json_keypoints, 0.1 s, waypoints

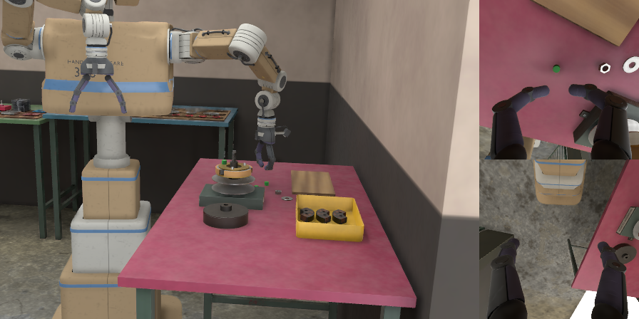R 284 8 280, 0 0 -100, 0 100 0, 126, tips 0 -74 146, 0 74 147. L 130 527 60, 0 -1 -100, 96 27 0, 28, tips 0 22 130, 0 -22 131. Base. Camera 1871 270 513, -97 10 -23, 9 100 3
{"right": {"points": [283.9, 7.7, 400.1, 283.7, -65.4, 280.1, 283.7, 80.7, 280.0], "thumb": [0.0, -74.4, 146.1], "index": [0.0, 73.6, 146.7]}, "left": {"points": [130.1, 528.2, 180.4, 152.8, 533.7, 60.3, 106.7, 520.9, 60.6], "thumb": [0.0, 22.4, 130.2], "index": [0.0, -22.1, 130.7]}, "base": [0.0, 0.0, 0.000]}

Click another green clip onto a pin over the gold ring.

{"right": {"points": [284.2, 7.0, 399.9, 284.0, -66.1, 279.9, 284.0, 80.0, 279.8]}, "left": {"points": [119.9, 537.7, 148.3, 142.5, 545.6, 28.3, 97.2, 529.5, 28.3], "thumb": [0.0, 23.2, 130.1], "index": [0.0, -22.0, 130.7]}, "base": [-0.6, 0.3, 0.000]}
